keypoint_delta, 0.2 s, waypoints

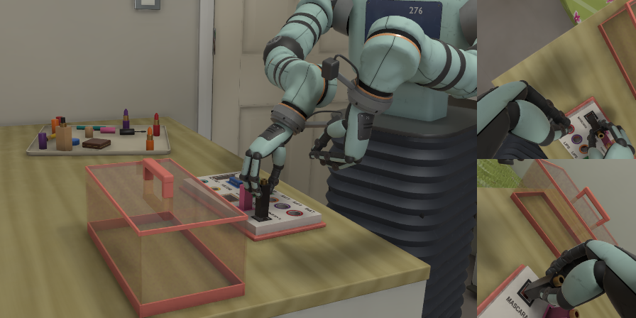R 53 316 940, -3 100 2, -83 -2 -56, 14, tips 13 25 105, 20 52 105, 5 51 106. L 131 229 862, -59 48 65, -33 -88 35, 0, tips 10 -34 103, 18 -39 104, 3 -41 105. Base. Camera 1195, 1 27 96, 100 -4 0

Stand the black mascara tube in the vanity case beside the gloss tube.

R500508500489501493511501507t500508498i499496499m500495498 L500500500500500500500500500t501497500i500499500m500501499 B500500500
